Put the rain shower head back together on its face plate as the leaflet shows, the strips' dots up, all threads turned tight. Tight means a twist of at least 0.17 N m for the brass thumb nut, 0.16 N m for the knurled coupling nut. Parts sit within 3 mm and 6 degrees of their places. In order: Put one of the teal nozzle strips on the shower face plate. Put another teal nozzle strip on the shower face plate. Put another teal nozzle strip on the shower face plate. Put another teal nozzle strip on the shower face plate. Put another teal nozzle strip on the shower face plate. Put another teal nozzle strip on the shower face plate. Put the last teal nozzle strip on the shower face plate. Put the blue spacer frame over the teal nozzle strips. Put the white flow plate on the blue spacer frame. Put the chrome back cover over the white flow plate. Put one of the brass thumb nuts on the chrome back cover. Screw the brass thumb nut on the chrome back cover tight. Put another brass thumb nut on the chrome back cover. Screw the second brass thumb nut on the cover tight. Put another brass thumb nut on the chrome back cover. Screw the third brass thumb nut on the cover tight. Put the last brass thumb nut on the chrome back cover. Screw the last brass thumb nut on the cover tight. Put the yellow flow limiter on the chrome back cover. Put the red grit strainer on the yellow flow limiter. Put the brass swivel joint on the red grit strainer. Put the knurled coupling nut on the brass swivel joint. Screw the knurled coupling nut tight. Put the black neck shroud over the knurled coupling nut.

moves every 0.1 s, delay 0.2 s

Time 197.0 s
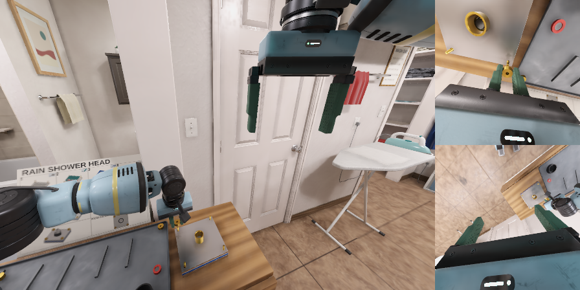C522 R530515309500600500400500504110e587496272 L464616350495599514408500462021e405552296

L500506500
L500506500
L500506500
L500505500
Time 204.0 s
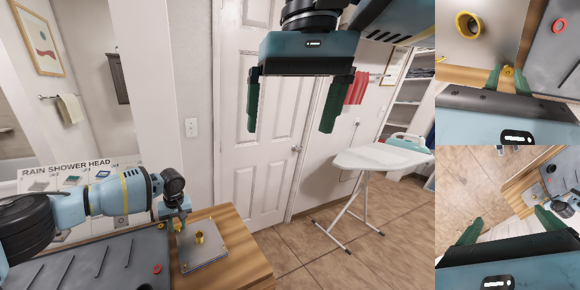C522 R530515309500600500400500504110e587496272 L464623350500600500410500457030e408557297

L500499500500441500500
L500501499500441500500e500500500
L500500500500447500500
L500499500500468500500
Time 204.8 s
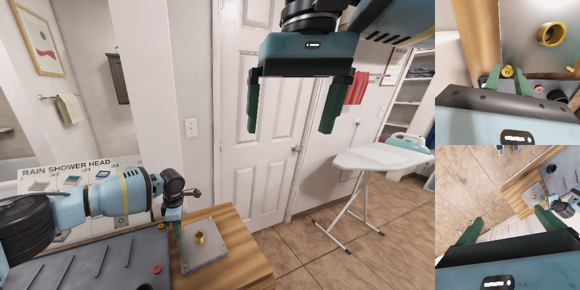C522 R530515309500600500400500504110e588496272 L464624350500600499515499401030e408557297

hold
hold
hold
L500500500500506500500
L500500500500527500500
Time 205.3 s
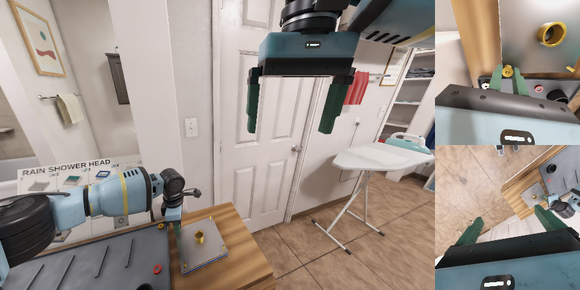C522 R530515309500600500400500504110e588496272 L464623350500600499515499401022e408557297

L500500500500548500500e501498501
L500500500500556500500
L500500500500558500500
L500500500500558500500e500499500
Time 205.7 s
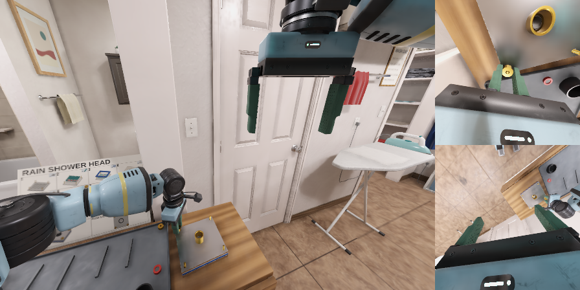C522 R530515309500600500400500504110e588496272 L464623350500600499477499403021e408557297

L500500501500558500500
L500500501500559500500
L500500501500559500500e500499500
L500500501500558500500
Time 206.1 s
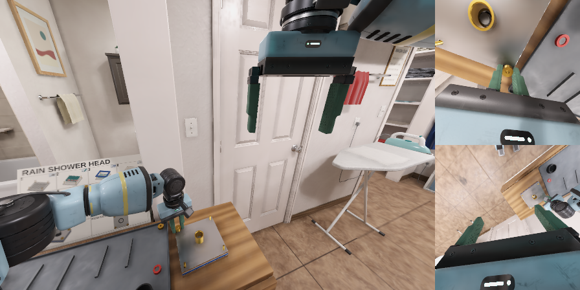C522 R530515309500600500400500504110e588496272 L464623350500600500416500445021e408557297

L500500501500558500500
L500500501500558500500e500499500
L500500501500558500500
L500500501500559500500
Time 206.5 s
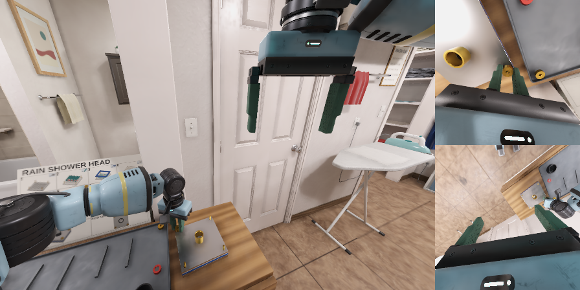C522 R530515309500600500400500504110e588496272 L464623350500600500408500540021e408557297

L500500501500559500500e501499500
L500500501500558500500
L501500501500552500510
L500500501500532500509
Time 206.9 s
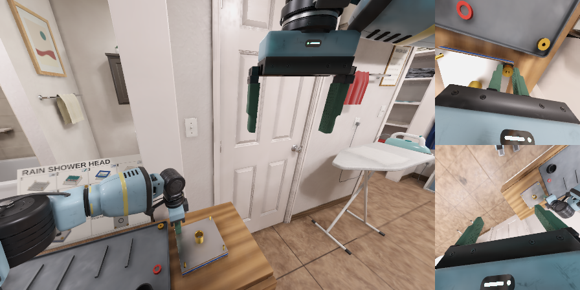C522 R530515309500600500400500504110e588496272 L464623350500600500472500596021e408557297

hold
L500500499
L501500499500494500500
L500500500500473500500e500497501
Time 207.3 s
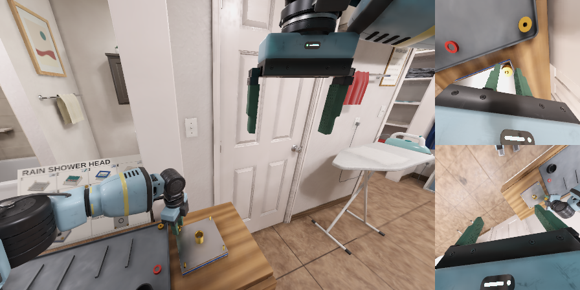C522 R530515309500600500400500504110e588496272 L464624351500600500522500598030e408557297

L500500500500452500500
L500500500500443500500
L500500500500442500500e501499500
L499501500500441500500
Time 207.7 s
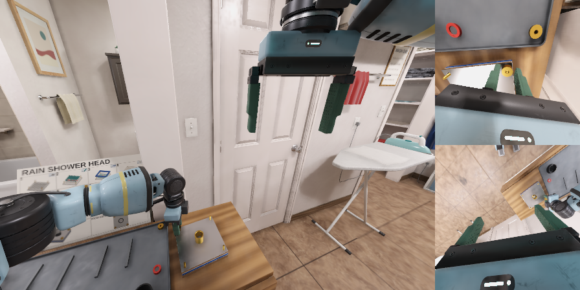C522 R530515309500600500400500504110e587496272 L464623350500600500484500599030e408557297

L500500500500441500500
L500501500500441500500e500499500
L500500500500442500500
L500499500500442500500
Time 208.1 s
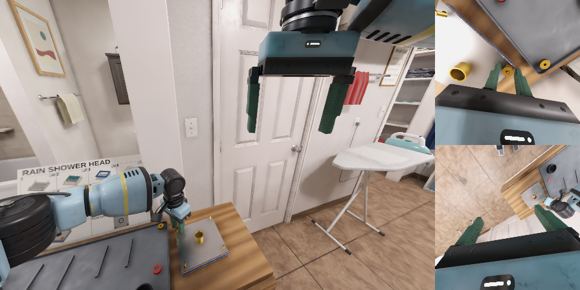C522 R530515309500600500400500504110e588496272 L464624350500600500419500559030e408557297

L500500500500441500500e500500500
L500500500501441500500
L500500500500442500500
L500500500500442500500e500499500
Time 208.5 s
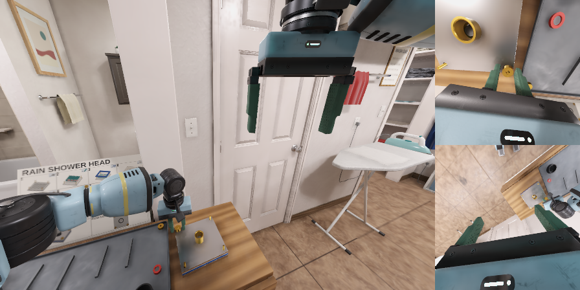C522 R530515309500600500400500504110e588496272 L464624350500600499406500465030e408557297

L500500500500441500500
L500499500500441500500
L500501500500447500500e500499500
L500500500500468500500
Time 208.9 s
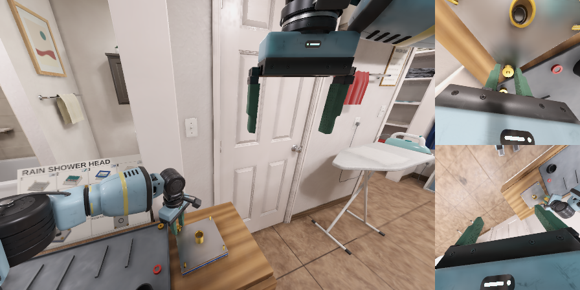C522 R530515309500600500400500504110e588496272 L464623350500600500467500406030e408557297

hold
hold
L500500500500500500469
hold
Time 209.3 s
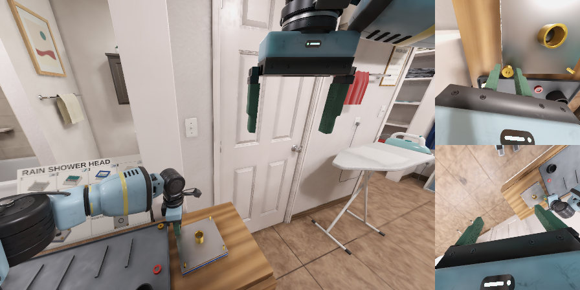C522 R530515309500600500400500504110e588496272 L464624350500600499517499402030e408557297

hold
hold
hold
L500500500500514500500
L500500500500535500500
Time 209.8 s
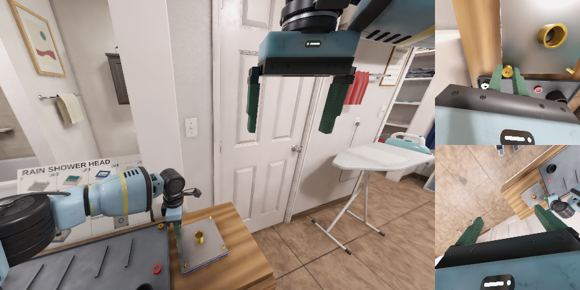C522 R530515309500600500400500504110e588496272 L464624350500600499517499402022e408557297

L500500500500548500500
L500500500500552500500e500498500
L500500500500553500500
L500500500500553500500
